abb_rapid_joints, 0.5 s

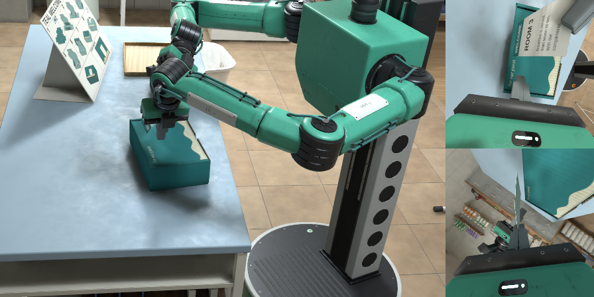R joints 77 51 -72 121 -115 41 -27, 598 -71 203, 54 71 -45, -71 10 -70, 0. L joints 91 23 -83 79 103 -83 -41, 657 18 140, -5 -34 -94, -99 14 1, 0. Torso joints 579. Camera 1211 1299 993, -42 -73 -54, -89 45 8
T_ROB_R: MoveAbsJ [77.4,51.2,-71.6,121.4,-114.5,40.8,-27.4], vmax, fine, tool0;
T_ROB_R: g_MoveTo 0.2;
T_ROB_L: MoveAbsJ [91.2,22.6,-82.8,79.5,102.9,-82.7,-41.2], vmax, fine, tool0;
T_ROB_L: g_MoveTo 0.0;
Set_torso [578.5];

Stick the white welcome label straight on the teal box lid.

T_ROB_R: MoveAbsJ [73.9,51.5,-72.2,121.4,-117.7,38.5,-27.4], vmax, fine, tool0;
T_ROB_R: g_MoveTo 0.3;
T_ROB_L: MoveAbsJ [91.0,22.4,-82.6,79.4,102.9,-82.5,-41.6], vmax, fine, tool0;
